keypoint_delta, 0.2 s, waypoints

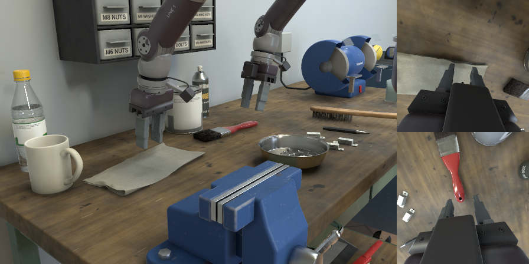R 152 259 1114, -21 96 -17, -62 0 79, 48. L -121 277 868, -13 98 12, 59 -2 81, 40. Camera 319, -1 29 96, 100 2 0

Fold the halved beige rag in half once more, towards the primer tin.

R500500499500499500499499499 L491492451498501496498499496
